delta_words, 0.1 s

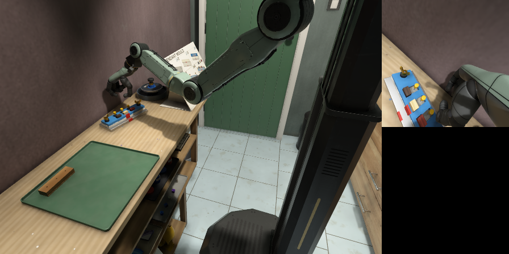R -359 489 1059, 0 100 0, -98 0 19, 16, tips 22 32 129, 23 81 130, 8 52 89, -13 49 80. Base. Camera 585, -1 54 84, 100 2 0

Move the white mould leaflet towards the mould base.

R up 4 open 1t500500501i500499500m500500499r500500499 B500500500
